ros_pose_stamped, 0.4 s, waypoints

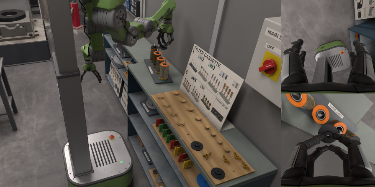R 549 165 952, 0 0 -100, -50 86 0, 17, tips 19 -16 146, 18 18 146, -18 7 143, -18 -6 143. L 74 433 606, 0 0 -100, 93 -36 0, 126, tips 18 74 147, 18 -74 147, -18 -74 147, -18 74 147. Base. Camera -184 -1226 1622, 31 76 -57, 93 -36 3
right_pose: {position: {x: 0.5492, y: 0.1647, z: 0.9520}, orientation: {x: 0.261, y: -0.965, z: 0.000, w: 0.001}}
right_gripper: {position: 0.0172}
right_thumb: {thumb_x: 0.0186, thumb_y: -0.0157, thumb_z: 0.1462}
right_index: {index_x: 0.0184, index_y: 0.0175, index_z: 0.1463}
right_middle: {middle_x: -0.0184, middle_y: 0.0072, middle_z: 0.1430}
right_ring: {ring_x: -0.0184, ring_y: -0.0057, ring_z: 0.1427}
left_pose: {position: {x: 0.0736, y: 0.4329, z: 0.6063}, orientation: {x: 0.826, y: 0.564, z: 0.000, w: 0.002}}
left_gripper: {position: 0.1261}
left_thumb: {thumb_x: 0.0184, thumb_y: 0.0740, thumb_z: 0.1466}
left_index: {index_x: 0.0184, index_y: -0.0741, index_z: 0.1465}
left_middle: {middle_x: -0.0184, middle_y: -0.0741, middle_z: 0.1465}
left_ring: {ring_x: -0.0184, ring_y: 0.0740, ring_z: 0.1466}
base: {forward: 0.0000, left: 0.0000, turn_left: 0.000}

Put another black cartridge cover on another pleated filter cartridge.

right_pose: {position: {x: 0.5342, y: 0.1966, z: 0.9453}, orientation: {x: 0.258, y: -0.966, z: 0.000, w: -0.006}}
right_gripper: {position: 0.0027}
right_thumb: {thumb_x: 0.0186, thumb_y: -0.0062, thumb_z: 0.1424}
right_index: {index_x: 0.0184, index_y: 0.0040, index_z: 0.1414}
right_middle: {middle_x: -0.0184, middle_y: 0.0045, middle_z: 0.1421}
right_ring: {ring_x: -0.0184, ring_y: -0.0021, ring_z: 0.1414}
left_pose: {position: {x: 0.0737, y: 0.4328, z: 0.6063}, orientation: {x: 0.826, y: 0.564, z: 0.000, w: 0.002}}
base: {forward: 0.0000, left: -0.0001, turn_left: 0.000}
